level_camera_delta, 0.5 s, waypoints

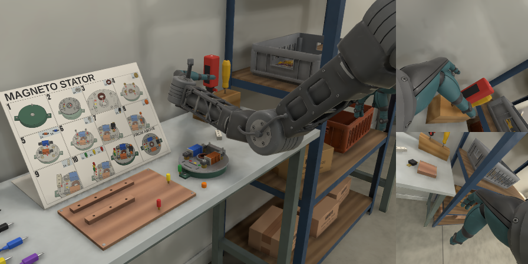R 505 421 1031, 0 100 0, -27 0 96, 86, tips 15 -4 125, 24 97 125, 6 98 125, -10 40 66. L 4 358 1265, 65 12 75, 76 -5 -65, 72, tips 15 13 123, 15 -105 124, 6 -43 74, -10 -40 67. Base. Camera 529, 0 41 91, 100 -1 0

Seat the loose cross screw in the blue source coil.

R500500500500500500499t500500500i501500500m500500500r500500500 L494469474494515511475t500484501i500521493m500500500r500500499 B500500500
